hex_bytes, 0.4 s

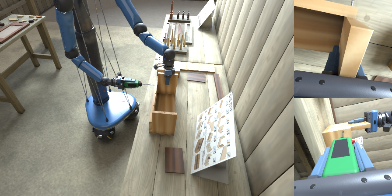R -102 909 1095, 99 -1 -13, -1 -100 1, 46. L 141 866 1063, 0 100 0, 13 0 99, 20. Base. Camera 993, 0 69 72, 100 1 0

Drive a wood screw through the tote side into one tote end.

7FF8018138008008009CF800800800800800800FFF800800800
